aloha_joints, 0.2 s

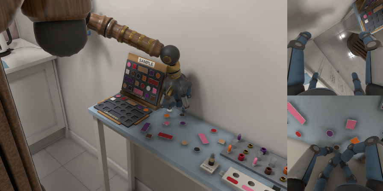R joints -42 84 114 119 118 59 49, 597 -405 59, 19 -19 -96, 70 72 0, 26, tips 0 -22 179, 34 0 132, 0 23 178, 17 0 149. L joints 54 100 -87 110 -80 90 -34, 642 257 328, 0 0 -100, 0 -100 0, 195, tips 0 110 179, 110 0 179, 0 -110 179, -110 0 179. Torso joints 416. Base. Camera -353 -693 709, 76 39 -52, 46 -89 0
[0.949, 1.737, -1.516, 1.921, -1.398, 1.563, -0.595, 1.00, 0.000, 0.110, 0.179, 0.110, 0.000, 0.179, 0.000, -0.110, 0.179, -0.110, 0.000, 0.179, -0.728, 1.473, 1.994, 2.072, 2.067, 1.035, 0.850, 0.13, 0.000, -0.022, 0.179, 0.034, 0.000, 0.132, 0.000, 0.023, 0.178, 0.017, 0.000, 0.149, 0.416, 0.000, 0.000, 0.000]

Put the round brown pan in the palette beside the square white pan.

[0.948, 1.737, -1.517, 1.921, -1.399, 1.563, -0.595, 1.00, 0.000, 0.110, 0.179, 0.110, 0.000, 0.179, 0.000, -0.110, 0.179, -0.110, 0.000, 0.179, -0.725, 1.463, 1.996, 2.063, 2.077, 1.036, 0.853, 0.13, 0.000, -0.022, 0.179, 0.035, 0.000, 0.132, 0.000, 0.023, 0.178, 0.017, 0.000, 0.149, 0.417, 0.000, 0.000, 0.000]
